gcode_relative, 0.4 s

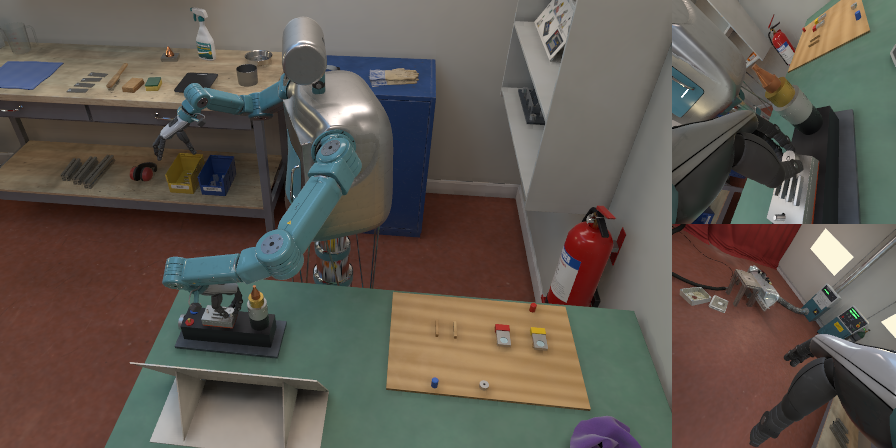R 472 -315 249, 0 0 -100, 100 0 0, 96, tips 15 -12 123, 21 106 124, 4 106 125. L 380 326 112, 0 0 -100, 93 36 0, 11, tips 23 -34 123, 25 -63 125, 5 -58 124. Base. Camera 339 1417 1283, -19 -75 -64, -97 25 -1

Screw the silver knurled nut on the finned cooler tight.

T2 G91 G1 X-1.5 Y1.9 Z0.8 A0.0 B0.0 C2.6 S0.0
T2 M100 (thumb) 9.7 24.5 12.6
T2 M100 (index) 3.4 -14.5 5.3
T2 M100 (middle) -0.1 -8.3 4.0
